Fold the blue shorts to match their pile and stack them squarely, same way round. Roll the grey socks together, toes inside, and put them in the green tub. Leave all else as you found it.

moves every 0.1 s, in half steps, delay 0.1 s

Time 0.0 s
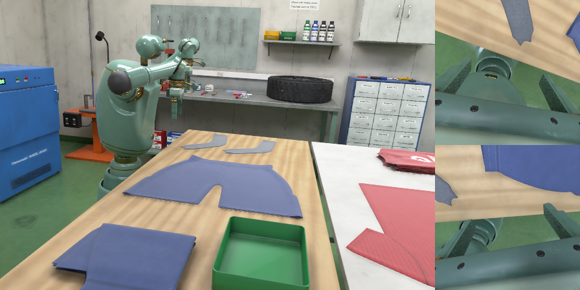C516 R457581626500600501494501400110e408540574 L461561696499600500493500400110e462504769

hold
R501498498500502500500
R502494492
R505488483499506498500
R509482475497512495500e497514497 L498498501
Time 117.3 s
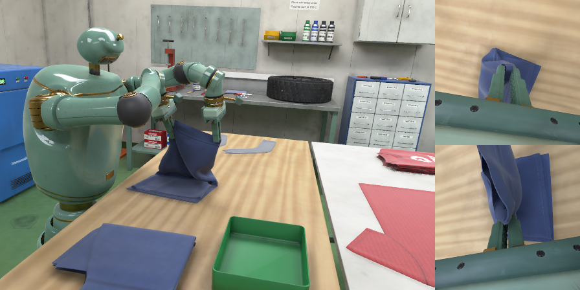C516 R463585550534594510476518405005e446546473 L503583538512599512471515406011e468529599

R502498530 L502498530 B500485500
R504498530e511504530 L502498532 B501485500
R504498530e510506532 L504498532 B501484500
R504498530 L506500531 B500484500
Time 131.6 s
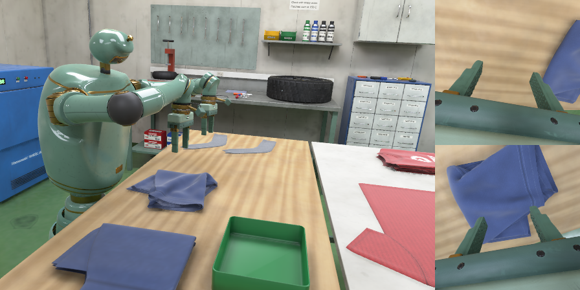C516 R473592536499600494464494407070e440546474 L490595608500599489467490406077e467554682

R562508486495504503500 L410508486493502502500
R546510498495504503500 L429510481493502502500
R540518515494502500500 L440516469e512514485
R537526531494502500500 L449524459498502501503
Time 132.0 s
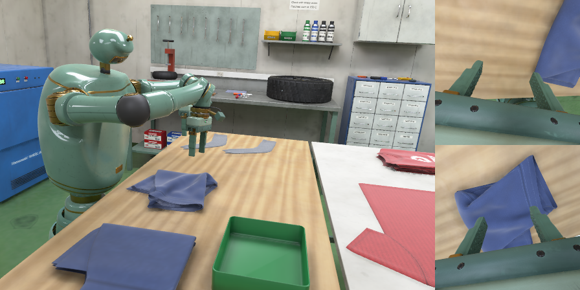C516 R487594532495599490462489408070e444547481 L471597605500599484466485407077e465554685

R533534546494502500500 L454532446498500501500
R531538560494500500500e533528571 L455538436498500501500
R525540569494500500500 L460542431498500501500
R522542574494500500503 L470542428496500501500
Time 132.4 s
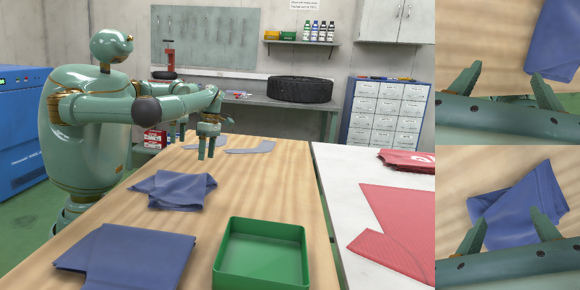C516 R494602541493599486461484409070e451551493 L460604594499599483466484407080e471558675

R515538568 L476538434
R510532563498500499500 L482532443e516534440
R504522547 L488522460498500501500e508528461
R502516532499500498500 L495514474
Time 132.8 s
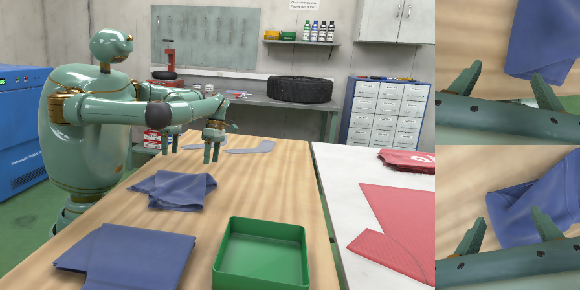C516 R498610555492598482461480410073e455556509 L455612580499598482466482408080e476565659

R500514516 L499512487
R498516506500500500500 L499514496
R498524501 L498520499
R500530500 L498526499
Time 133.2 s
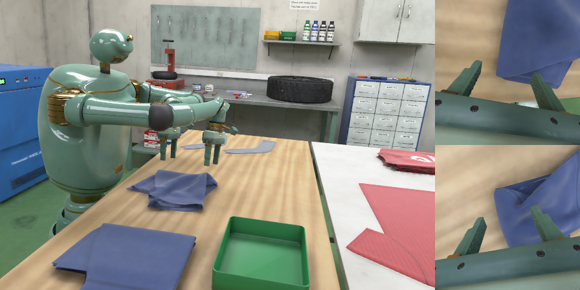C516 R498614559492598482461480410073e456558513 L454616576498598481466481408080e477568656

R500534500498500499500 L501528498
R498532499 L499530498
R498534499 L498530499498502499500
R499532498 L498528499
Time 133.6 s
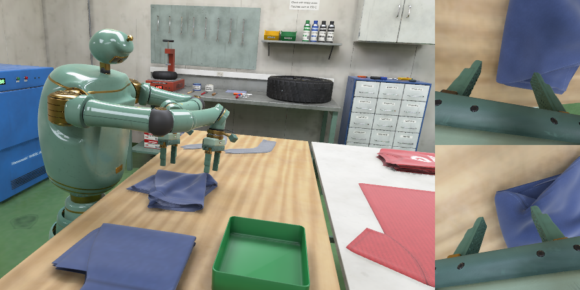C516 R498621559492598481461479410073e456563514 L454622576498598481466481408080e476573656

R498534499500500500500 L499528498
R498532499 L499528498
R498526499 L498522499
R500518500 L500514500
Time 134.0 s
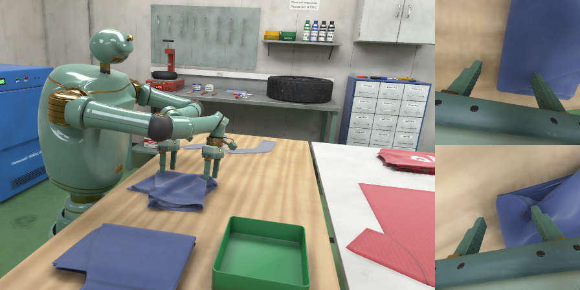C516 R498628559492598481461479410073e455568515 L454628575498598480466481408080e474578656

R500508500 L500508500
hold
hold
hold
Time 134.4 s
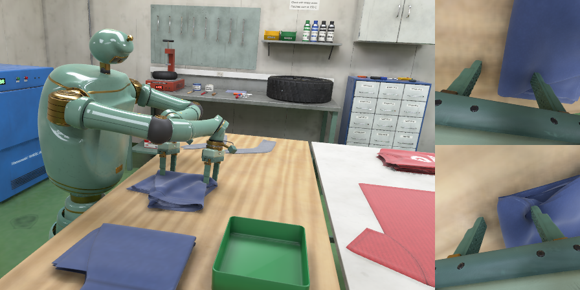C516 R498631559492598481461479410073e455569515 L454631575498598480466481408080e474579657

R498500499 L497496495502500499500
R499502498502500499500 L494496490
R499504498504500499500 L495496488502500499500e503502480
R498502499504500499500 L496498491504500499500
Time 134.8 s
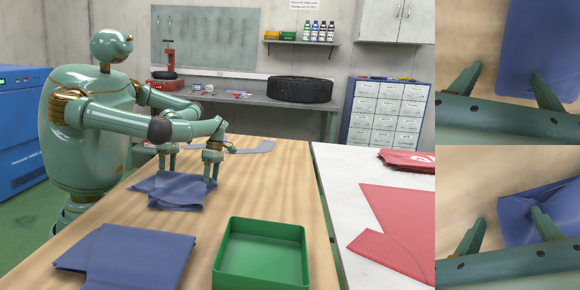C516 R498631559492598482461480410073e455570514 L453630574498598481466482408080e475579655

R498502499505500497500 L497504495504498499500
L499508496
L499506498502500499500
R500500500
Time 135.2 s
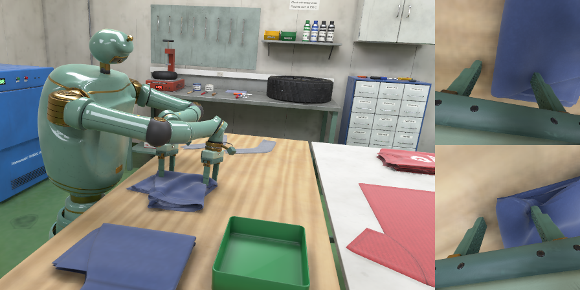C516 R498632559493599485460483410073e455570512 L453632573499599484466484407080e475579651

hold
hold
R499502502504500499500 L500500500502500499500
R499502502507500498500 L500502500
R498502499507500496500 L498502499504500499500
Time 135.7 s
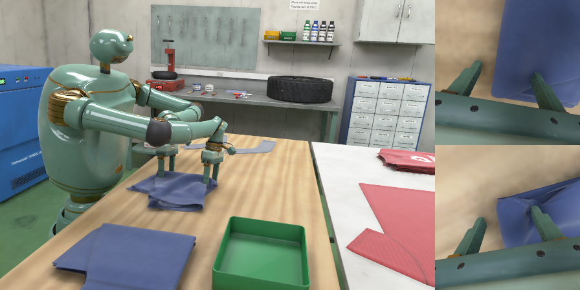C516 R498632559493599485460483410073e455571511 L453632573500599485466485407080e475579650

R499504498505500497493e495514486 L498502499504500499493
R499504498 L499502498
R497502495500500500494 L497500495500500500490
R495500495498500499500 L498500493498500499500
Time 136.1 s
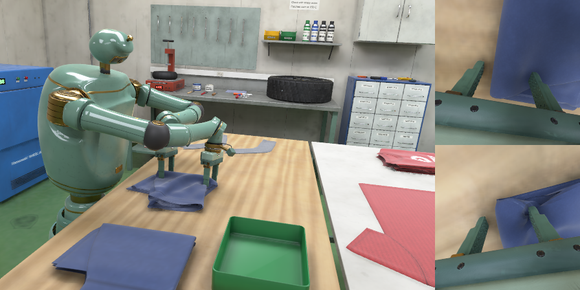C516 R498633558495599489460488409066e454573509 L453632572500599487466488407073e476578649

R495500495498500501494 L498500493498500499493
R496500493498500501500 L496500493498500501500
R498500493498500501494 L496500493498500501490
R498500493498500501500 L496500493496500501490
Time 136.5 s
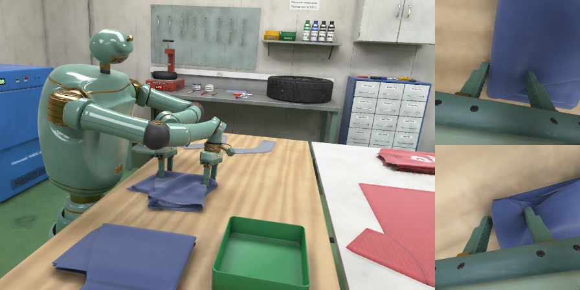C516 R497632557494599487460486409054e454572508 L453632571500599486466487407059e476579648

R497500495498500501492 L496500493496500501495
R496502493496500501500 L498500493495500503500
R496502493495500503494 L498500491495500503492
R496500493495500503500 L496500491494500500500
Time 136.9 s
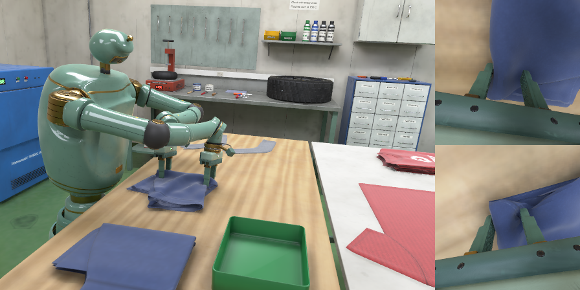C516 R497632556493599485461483410041e454572508 L452632569499598483466483407044e475580648

R498500493493500502493 L496500493493502502493
R496500493493500502500 L496500493491502504500
R495500495491500504492 L498500493491500504492
R498500493491500504500 L496500493489500503500
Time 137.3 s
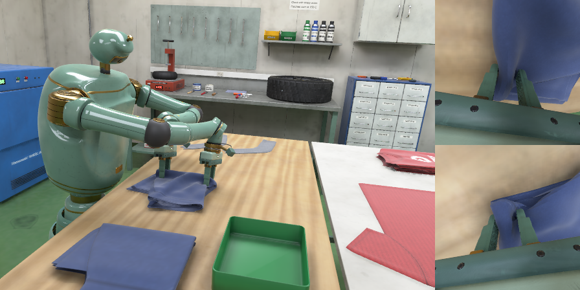C516 R496632554491598480461478411030e454571510 L451632568497597477466477409030e474583650

R498500491491500504490 L496500493489500503490
R496500493493500504490 L496500493491500504490
R497502495496500501492 L497500495496500501492
R499504496498502499492 L499502498500500500492
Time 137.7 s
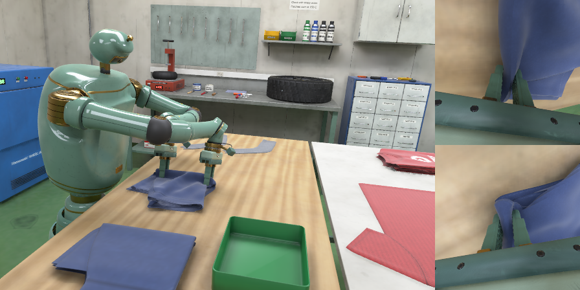C516 R496632553489596474462472412016e455569513 L451632566495595470467470411016e473586653

R499504496500502500494 L499502498502500501493
R499506498500500500494 L499504498502502501493
R501506498500500500494 L498504499500502500494
L498506499500500500500
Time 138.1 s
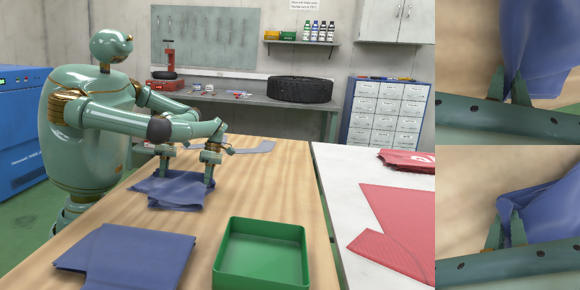C516 R495631553489596473461471412011e455569513 L451631566494595469466469411012e473585653

hold
hold
hold
R499500496 L498498499
R499492496 L499490498502500501500
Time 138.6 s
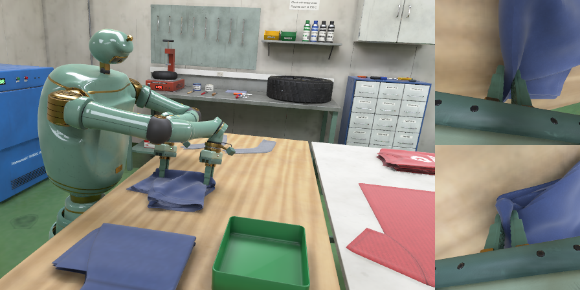C516 R495631553488596473461471413011e455569513 L451631566494595469466469411012e473586653

R500482494500498500500 L497480495
R498472493 L497474497
R497468495 L497470497
R497468495 L497468495
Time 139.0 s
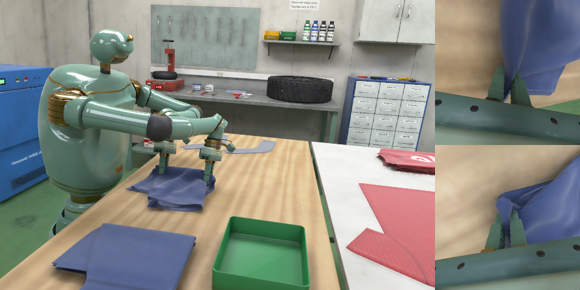C516 R495627552489596473462471412010e455566511 L450627565494595470467470411011e474582651

R497470495500498500500 L497470495502500501500e507482488
R497470495 L497470495
R499474496 L497476495
R499480498 L497480497
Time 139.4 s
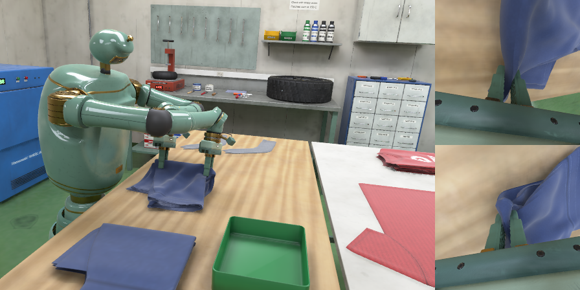C516 R495621551489596473463471412010e455562509 L450621564494595470467470411011e476578649

hold
R498496499
hold
hold
R499488498 L499488498
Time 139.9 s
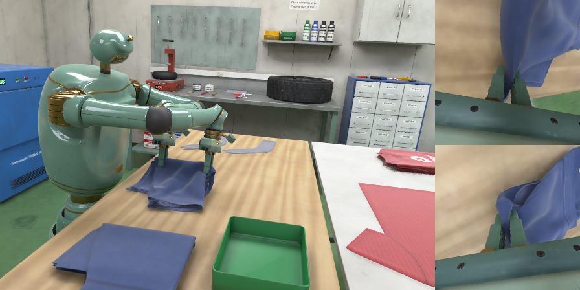C516 R495619550489596473463471412010e455560508 L450619564494595471467470411011e477576648

R497476495498498501500 L495476495
R496464491 L494464490498500499500
R495454488498498501500 L493454488498500501500
R493450486498498501500 L493450486498498501500
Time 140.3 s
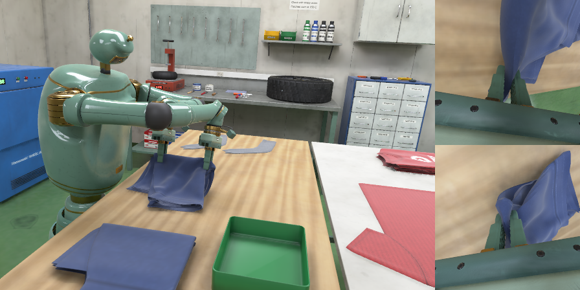C516 R494613549489595472464470412010e455556508 L449613562494595470467470411011e478572646

R493450486498496501500e496470491 L493450486498498501500
R493450486498496501500 L493450486496500501500
R495448486496498501500 L493450486e504470486
R495450488496498501500 L493450488498498501500e502470484
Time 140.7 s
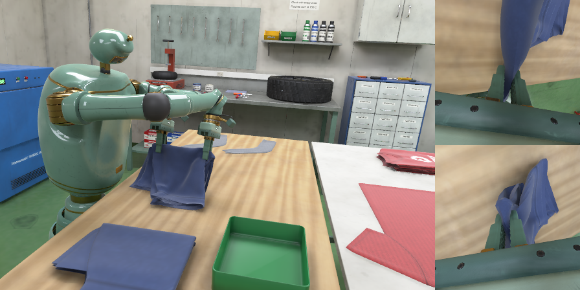C516 R493602545489595470467468411009e454549505 L448602559494594468467467411011e479563643

R495452488498498501500 L493452488498498501500
R495460488 L495460488
R496472493498498501500 L494472492498500501500
R497484497 L497484497
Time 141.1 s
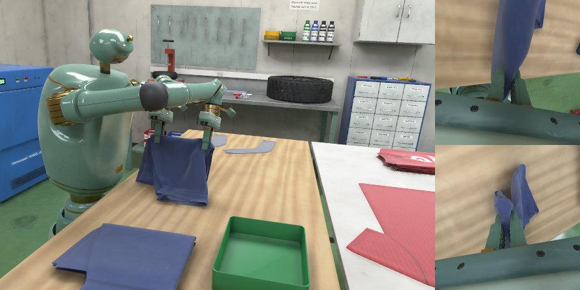C516 R492593543489594468468466412009e453541504 L447593556494594467468466411011e479557640

hold
hold
hold
hold
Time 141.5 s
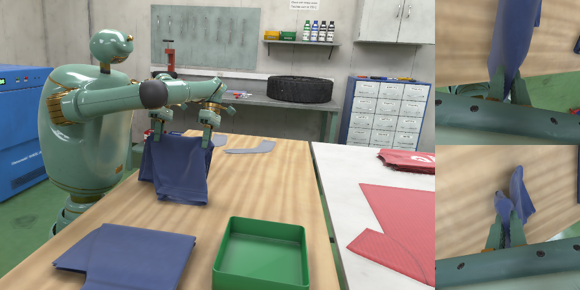C516 R492592543488594467468465412009e452539504 L447592556493594466469466412011e479555640

hold
hold
hold
hold
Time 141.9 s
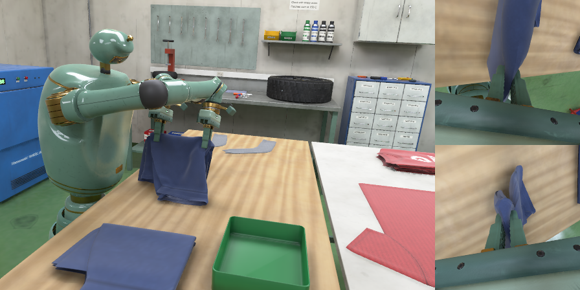C516 R492592543488594467468465412009e452539504 L447592556493594466469466412011e479555640

R499494496 L497494495
R498488491 L497488489498498499500
R496480484498498499500 L497482481
R496474478498496499500 L496474476498498499500
R497470474496496499500e487470486 L494468469496498501500
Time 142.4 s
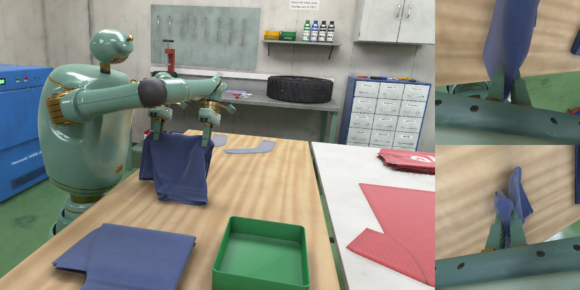C516 R492590541489594467469465412009e452537503 L447590554493594466469465411011e479554638

R496466470496496501500 L495464464496496501500
R494464467496496501500 L494464459496496501500
R495464464496494499500 L495464457496496501500e493480463
R495466464496494499500e480464482 L495466457494496500500e493486465
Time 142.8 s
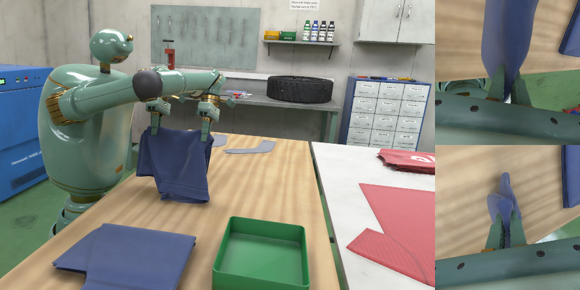C516 R492584535490593465471463412009e449531499 L446583547494593464471464411011e478548631

R495466464496494501500 L495468457494496500500e491484464
R495466464496496501500 L495468457496496501500e489482462
R495470464496496501500e479470486 L495470455496496501500e489484464
R496472462494496500500 L495472455494496500500e487484463
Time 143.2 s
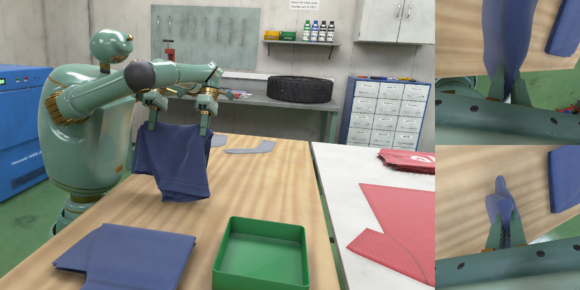C516 R491576526492592462475461411009e445525494 L445576536494592461475461412011e476544622

R496470462494496498500 L495472455494496500500e487484465
R496472460494496498500e480480482 L495472455494496500500e485488463
R497474458496496501500e479476486 L496474453494494500500e484490460
R496474460496496501500e479480484 L496476453e483490462
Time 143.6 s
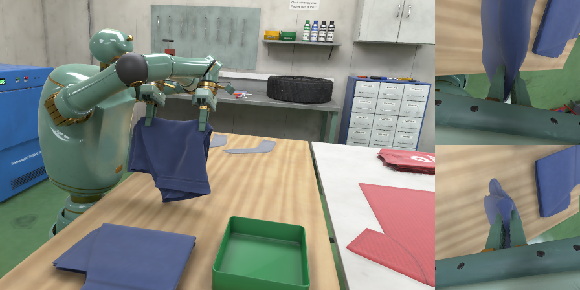C516 R490571519494591459478458412009e440520491 L444571528494591458477458412011e473541614

R497476458494494500500 L496476451494496500500e481490462
R497478458494494500500 L496476451494496500500e481490464
R497478458494496498500e479482486 L496478453494494500500e481492464
R496480462 L497482458
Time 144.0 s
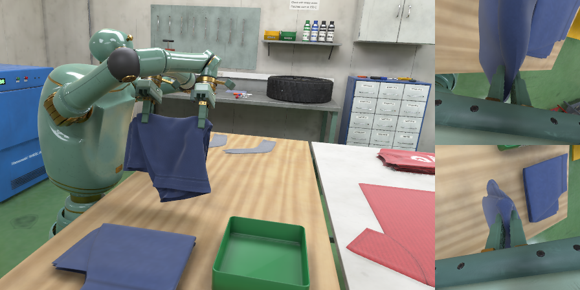C516 R490566509495589455481455413009e436517487 L444566517495589455480455413011e469538606

R496484468496498501500 L497484464494496500500
R498490477 L497488472
R499492487498498499500 L498494483
R497494495498498499500 L500496494
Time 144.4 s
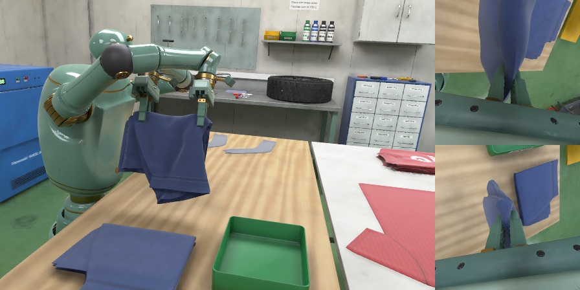C516 R490563501496588453483453414009e433515484 L443562507496588452483452414011e465537600

hold
hold
hold
hold
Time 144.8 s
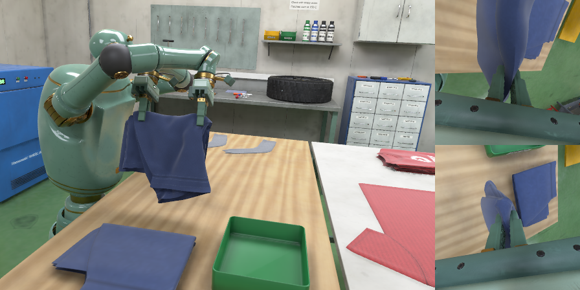C516 R490562500497588452484452414009e432515483 L443562506496588452483452414011e465537599

hold
L498498501
R499498502
L498498501
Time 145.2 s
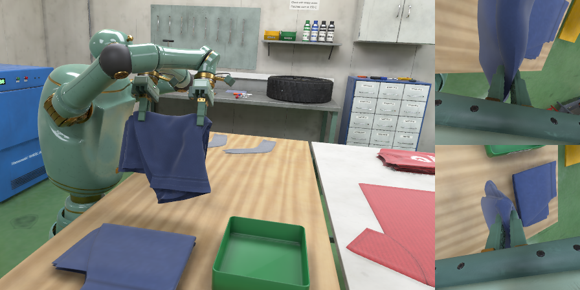C516 R490562500496588452483452414009e432515483 L443562506496588452483452414011e465537599

hold
hold
hold
hold
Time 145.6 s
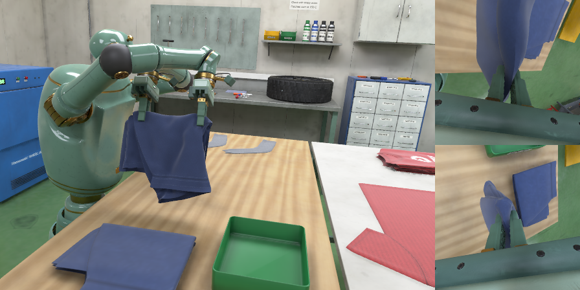C516 R490562500496588452483452414009e432515484 L443562507496588452483452414011e465537599

hold
hold
hold
hold
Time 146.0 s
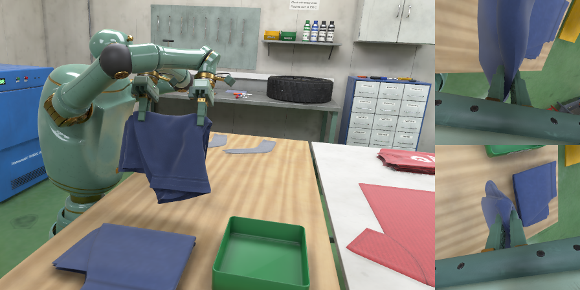C516 R490562500496588452483452414009e432515484 L443562507496588452483452414011e465537599

hold
B500499500
B500495500
B500489500
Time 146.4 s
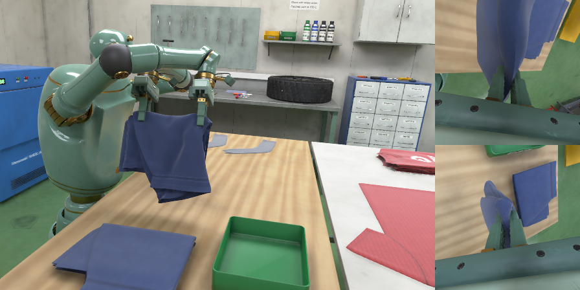C516 R490562500496588452483452414009e432515483 L443562507496588452483452414011e465537599

B500481500
B500475500
B500469500
B500462500
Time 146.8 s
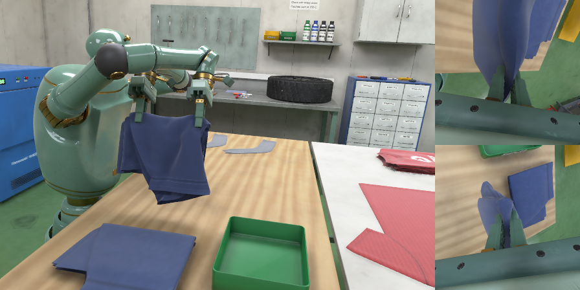C516 R488562492496588452483452414009e431515476 L442562499496588452483452414011e463537591

L498498499 B500457500
B500453500
R498498499 B500449499
B500446500
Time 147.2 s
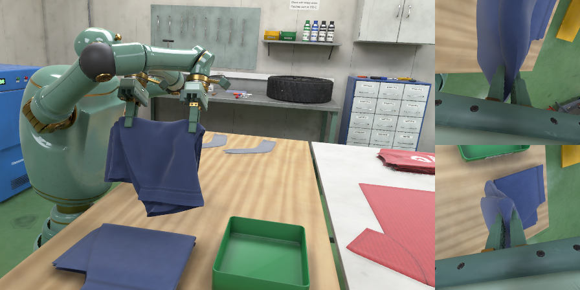C516 R485562474496588452483452414009e428515458 L438562481496588452483452414011e460537574

B500444500
B500442499
B500441500
B500442500
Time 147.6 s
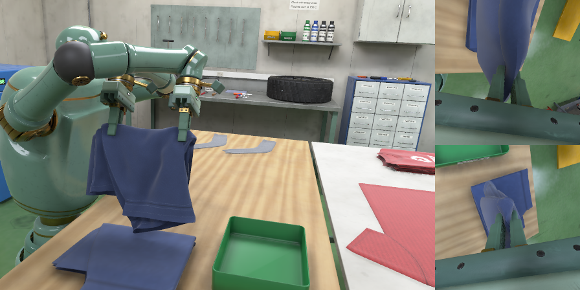C516 R480562450496588452483452414009e423515434 L433562457496588452483452414011e455537549

B500444500
B500445500
B500447500
B500451499
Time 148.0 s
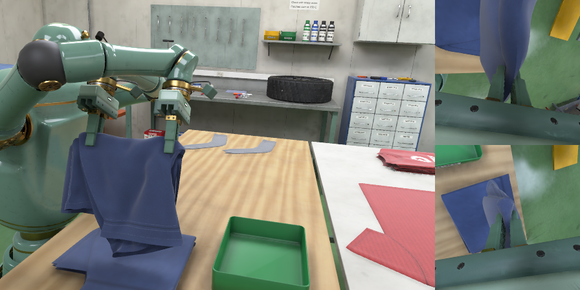C516 R476562429496588452483452414009e418515409 L429562435496588452483452414011e451537525

B500456499
B500462500
B500466500
B500472500
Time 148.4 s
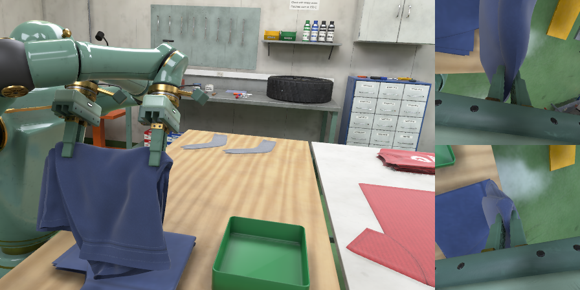C516 R471562406496588452483452414009e414515390 L425562413496588452483452414011e447537505

B500479500
B500486500
B500493500
hold
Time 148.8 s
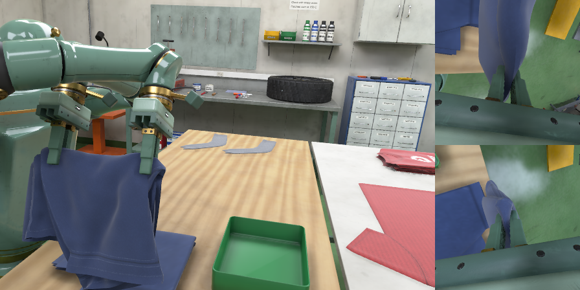C516 R470562396496588452483452414009e412515380 L423562403496588452483452414011e445537496

hold
hold
hold
hold
